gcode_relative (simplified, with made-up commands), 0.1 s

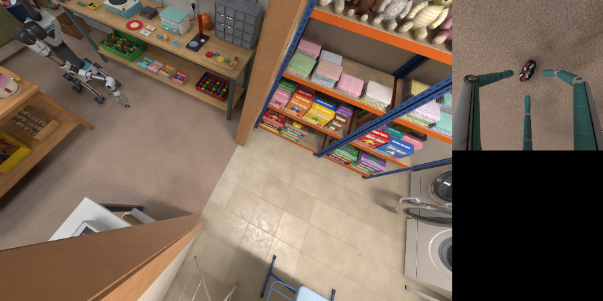R 566 -43 96, 2 -3 -100, -32 95 -4, 73, tips 0 -43 200, 37 21 200, -37 21 199. Base. Camera 2386 -650 1848, -13 34 -93, 88 47 5

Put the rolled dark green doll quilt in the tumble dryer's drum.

G91 G1 X-0.3 Y0.5 Z-0.8 A0.0 B0.0 C0.0 S74.0
